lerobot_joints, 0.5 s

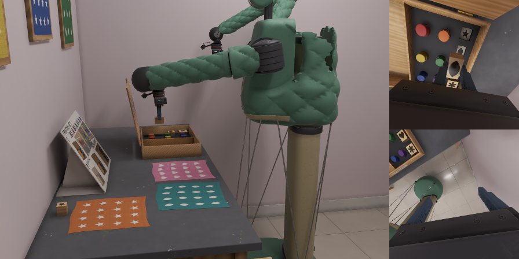R joints 36 137 -50 140 113 -61 12, 322 -587 393, 0 0 -100, 0 -100 0, 110. L joints 80 -2 -97 87 -100 83 -75, 640 -310 139, 0 0 -100, 25 -97 0, 29. Torso joints 747. Base. Camera 223 1929 635, 9 -97 -24, -100 -9 -1
{"right_j1.pos": 35.8, "right_j2.pos": 136.6, "right_j3.pos": -49.6, "right_j4.pos": 140.2, "right_j5.pos": 112.7, "right_j6.pos": -61.0, "right_j7.pos": 11.7, "right_grip.pos": 100, "left_j1.pos": 80.3, "left_j2.pos": -1.7, "left_j3.pos": -97.2, "left_j4.pos": 87.5, "left_j5.pos": -99.5, "left_j6.pos": 82.6, "left_j7.pos": -75.3, "left_grip.pos": 26, "t1.pos": 747.4, "forward.pos": 0.0, "left.pos": 0.0, "turn_left.pos": 0.0}

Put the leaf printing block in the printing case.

{"right_j1.pos": 35.8, "right_j2.pos": 136.6, "right_j3.pos": -49.5, "right_j4.pos": 140.3, "right_j5.pos": 112.7, "right_j6.pos": -61.0, "right_j7.pos": 11.8, "right_grip.pos": 100, "left_j1.pos": 77.5, "left_j2.pos": -4.7, "left_j3.pos": -99.5, "left_j4.pos": 81.8, "left_j5.pos": -101.8, "left_j6.pos": 79.5, "left_j7.pos": -77.5, "left_grip.pos": 19, "t1.pos": 747.5, "forward.pos": 0.0, "left.pos": 0.1, "turn_left.pos": 0.0}
